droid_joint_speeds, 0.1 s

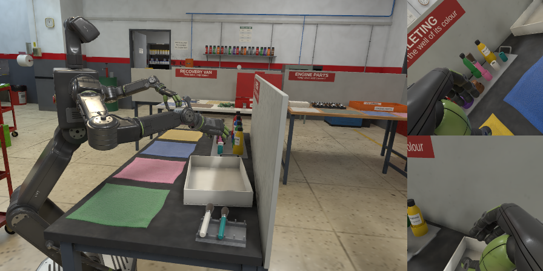R joints -7 73 8 107 -114 32 -124, 521 -405 186, 46 52 -72, 86 -45 23, 35, tips 15 22 124, 21 71 125, 4 72 125, -13 73 122, -28 75 110. L joints 61 49 -45 88 97 -61 -32, 567 193 204, 17 -26 -95, -51 80 -31, 48, tips 15 -15 125, 21 -79 125, 4 -78 125, -12 -79 121, -28 -81 109. Torso joints 442. Base. Camera -72 -1372 481, 47 85 -25, 88 -47 4

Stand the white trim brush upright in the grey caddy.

[-0.76, -0.25, 1.18, -0.06, 0.26, 0.68, -0.85, 0.64, 0.000, 0.000, 0.000, 0.000, 0.000, 0.000, 0.000, 0.000, 0.000, 0.000, 0.000, 0.000, 0.000, 0.000, 0.000, -0.01, 0.00, 0.00, -0.01, 0.00, 0.01, -0.01, 0.50, 0.000, 0.000, 0.000, 0.000, 0.000, 0.000, 0.000, 0.000, 0.000, 0.000, 0.000, 0.000, 0.000, 0.000, 0.000, 0.008, 0.000, 0.000, 0.00]
